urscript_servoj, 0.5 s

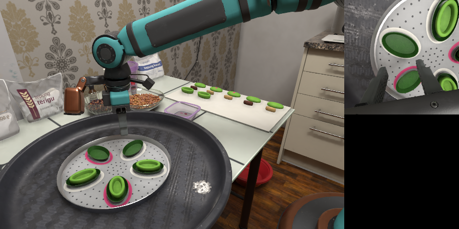R joints -18 16 94 0 70 -26, 769 235 98, 0 1 -100, -69 72 1, 49. Camera 343 678 449, 45 -76 -46, -87 -50 -2
servoj([-0.3192, 0.2872, 1.6350, 0.0065, 1.2133, -0.4492])
rq_move(141)

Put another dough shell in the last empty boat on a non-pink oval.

servoj([-0.1356, 0.2150, 1.7344, 0.0005, 1.1825, -0.3583])
